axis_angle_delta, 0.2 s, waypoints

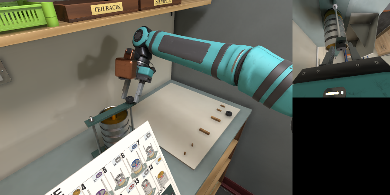R 735 192 1054, -30 54 -78, -87 -49 0, 44. Base. Camera 252 413 1407, 71 -43 -56, -54 -84 -3

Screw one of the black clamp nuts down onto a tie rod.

position: 0.0 0.1 0.0; rotation: -0.93 -0.36 0.01 0.5
base: 0.0 0.0 0.0
